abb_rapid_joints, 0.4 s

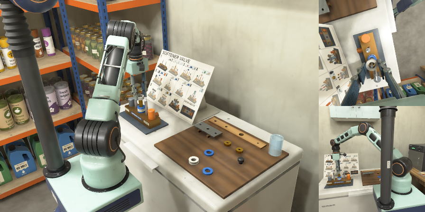R joints -39 46 15 68 -11 68 -36, 447 448 149, 0 0 -100, -100 0 0, 39. Torso joints 379. Base. Camera -235 -722 784, 50 73 -46, 81 -59 -7
MoveAbsJ [-38.7,45.5,14.8,68.4,-11.3,67.7,-36.4], vmax, fine, tool0;
g_MoveTo 38.6;
Set_torso [379.1];
Set_base [0.0,0.0,0.0];

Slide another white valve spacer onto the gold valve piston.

MoveAbsJ [-38.7,46.9,14.5,70.4,-11.7,64.3,-36.0], vmax, fine, tool0;
g_MoveTo 0.0;
Set_base [-0.1,0.2,0.0];
